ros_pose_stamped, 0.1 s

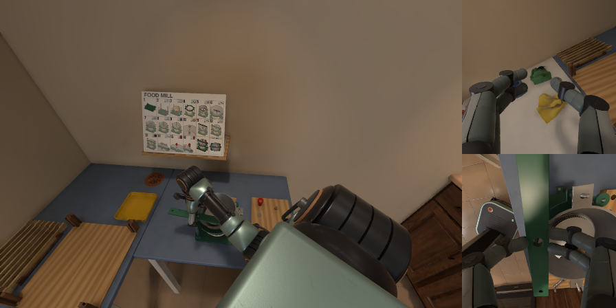R 475 -264 222, 1 2 -100, 51 -86 -1, 24, tips 0 -22 129, 12 19 131, -12 18 131. L 508 368 364, 84 43 -34, 29 -87 -39, 32, tips 0 25 145, 12 -24 147, -12 -24 147. Base. Head -48 40. Camera 109 -63 896, 51 -57 -64, -75 -66 0
right_pose: {position: {x: 0.4749, y: -0.2639, z: 0.2220}, orientation: {x: -0.964, y: -0.266, z: -0.009, w: 0.006}}
right_gripper: {position: 0.0238}
right_thumb: {thumb_x: 0.0000, thumb_y: -0.0223, thumb_z: 0.1292}
right_index: {index_x: 0.0115, index_y: 0.0187, index_z: 0.1305}
right_middle: {middle_x: -0.0115, middle_y: 0.0184, middle_z: 0.1309}
left_pose: {position: {x: 0.5075, y: 0.3677, z: 0.3639}, orientation: {x: -0.817, y: -0.021, z: -0.519, w: 0.249}}
left_gripper: {position: 0.0322}
left_thumb: {thumb_x: 0.0000, thumb_y: 0.0251, thumb_z: 0.1454}
left_index: {index_x: 0.0115, index_y: -0.0244, index_z: 0.1470}
left_middle: {middle_x: -0.0115, middle_y: -0.0240, middle_z: 0.1467}
base: {forward: 0.0000, left: 0.0000, turn_left: 0.000}
head: {pan: -0.844, tilt: 0.698}

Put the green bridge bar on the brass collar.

right_pose: {position: {x: 0.4708, y: -0.3146, z: 0.2396}, orientation: {x: -0.963, y: -0.271, z: -0.006, w: 0.005}}
right_gripper: {position: 0.0090}
right_thumb: {thumb_x: 0.0000, thumb_y: -0.0172, thumb_z: 0.1269}
right_index: {index_x: 0.0115, index_y: 0.0150, index_z: 0.1291}
right_middle: {middle_x: -0.0115, middle_y: 0.0138, middle_z: 0.1292}
left_pose: {position: {x: 0.5077, y: 0.3671, z: 0.3639}, orientation: {x: -0.818, y: -0.021, z: -0.519, w: 0.250}}
left_gripper: {position: 0.0328}
left_thumb: {thumb_x: 0.0000, thumb_y: 0.0257, thumb_z: 0.1453}
left_index: {index_x: 0.0115, index_y: -0.0245, index_z: 0.1470}
left_middle: {middle_x: -0.0115, middle_y: -0.0248, middle_z: 0.1467}
base: {forward: 0.0000, left: 0.0001, turn_left: 0.000}
